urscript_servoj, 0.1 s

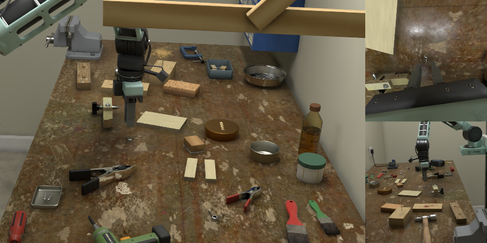R joints -16 52 39 103 -47 42 -111, 589 229 962, 0 0 -100, 21 -98 0, 24. Torso joints 789. Camera 622 -1276 1651, 7 91 -41, 100 -5 6
servoj([-0.2753, 0.9124, 0.6773, 1.8018, -0.8252, 0.7382, -1.9402])
rq_move(199)
set_torso([0.789])

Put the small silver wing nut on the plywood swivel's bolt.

servoj([-0.2776, 0.9372, 0.6786, 1.7962, -0.8574, 0.7345, -2.0008])
